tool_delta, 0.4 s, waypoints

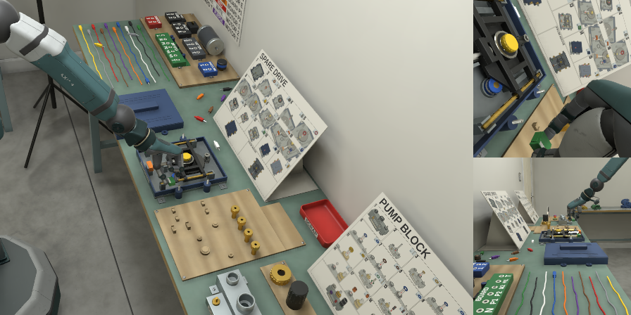R -56 1018 1013, 20 92 -33, 89 -4 45, 6, tips 15 31 124, 16 59 126, 6 44 68. Base. Camera 1109, 8 67 74, 99 -12 0

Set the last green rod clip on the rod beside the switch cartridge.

R500500499500500500494t501504499i501495498m500500500 B438501473
